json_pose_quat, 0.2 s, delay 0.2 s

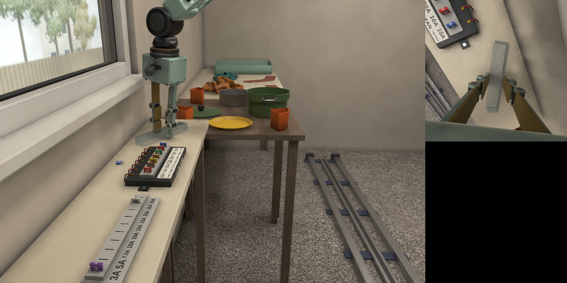R 981 -426 33, 9 -5 -99, 84 -53 10, 41. Camera 734 696 376, 7 -94 -33, -100 -7 -1
{"arm": {"position": [0.981, -0.426, 0.033], "rotation": [0.043, 0.875, 0.482, 0.026], "gripper": 0.041}}

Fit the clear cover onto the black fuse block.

{"arm": {"position": [0.979, -0.406, 0.063], "rotation": [0.043, 0.864, 0.501, 0.027], "gripper": 0.036}}
